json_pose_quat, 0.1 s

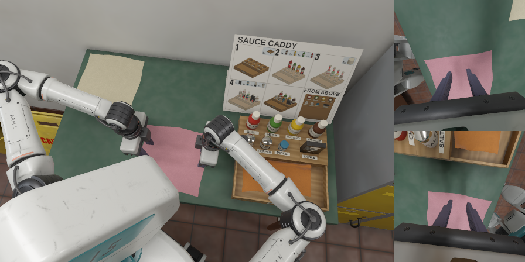R 417 20 887, -6 12 -99, -90 -43 0, 42. L 332 192 888, 6 -13 -99, 90 43 0, 44. Base. Camera 144 -129 1838, 33 21 -92, 57 -82 1
{"right": {"position": [0.417, 0.020, 0.887], "rotation": [0.037, -0.843, 0.533, 0.057], "gripper": 0.042}, "left": {"position": [0.332, 0.192, 0.888], "rotation": [0.062, 0.534, 0.842, -0.038], "gripper": 0.044}, "base": [0.000, 0.000, 0.000]}

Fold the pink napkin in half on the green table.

{"right": {"position": [0.411, 0.030, 0.862], "rotation": [0.040, -0.843, 0.534, 0.060], "gripper": 0.045}, "left": {"position": [0.326, 0.202, 0.864], "rotation": [0.059, 0.534, 0.842, -0.037]}}
